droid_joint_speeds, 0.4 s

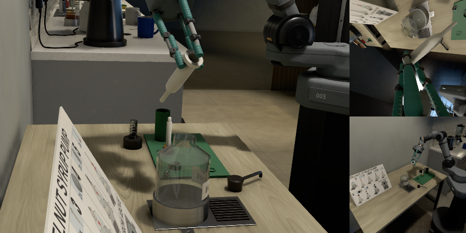R joints 57 -10 23 97 18 96 -66, 515 -214 295, 41 62 -67, -27 -61 -74, 35. Torso joints 705. Base. Camera 1375 235 467, -83 -47 -29, -50 86 5

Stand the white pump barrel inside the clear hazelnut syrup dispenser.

[0.02, -0.01, 0.40, -0.07, 0.50, 0.35, -0.38, 0.79, 0.000, 0.000, 0.000, 0.000]
